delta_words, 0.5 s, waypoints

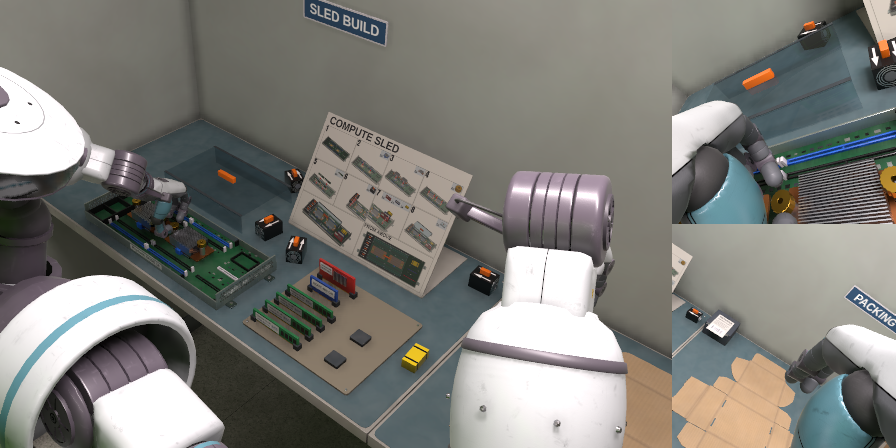R 266 601 614, 0 100 0, 67 0 75, 119, tips 21 -14 152, 30 130 154, 6 130 155. L -370 1091 1414, 0 100 1, -36 1 -93, 16, tips 24 -33 133, 26 -84 135, 9 -55 92. Base. Camera 1133, 1 60 80, 100 -2 0

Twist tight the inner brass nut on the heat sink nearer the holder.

R right 0 tipaway 0t500500500i500500500 L left 1 down 4 near 1 ccw 7 open 1t500499500i500500500m500500500 B500500500
